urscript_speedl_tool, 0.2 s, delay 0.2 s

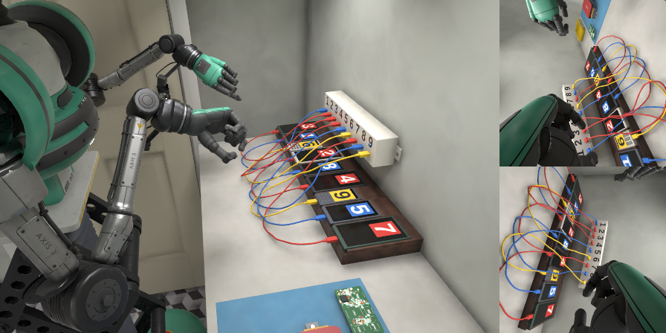R -38 345 610, 71 62 -34, 43 0 90, 9, tips 18 30 106, 18 64 108, 6 43 74, -10 40 66, -21 39 60. L -67 323 927, 65 70 31, -44 0 90, 22, tips 15 -21 124, 15 -73 125, 6 -43 74, -10 -40 66, -21 -39 59. Base. Camera 1418, -3 52 85, 100 6 0

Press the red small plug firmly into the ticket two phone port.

halt
